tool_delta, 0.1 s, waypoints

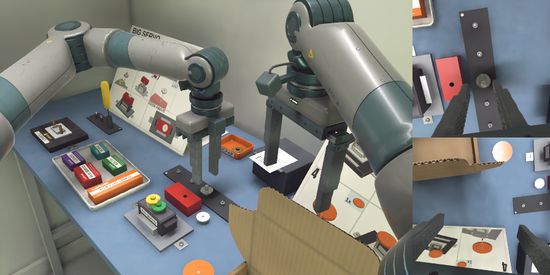R 150 384 493, 0 100 0, -45 0 90, 128. L -2 514 684, -1 100 -1, 74 1 67, 40. Base. Camera 583, 0 52 85, 100 0 0

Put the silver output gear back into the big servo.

R500500500500500500500 L499504513498500500500 B500500500
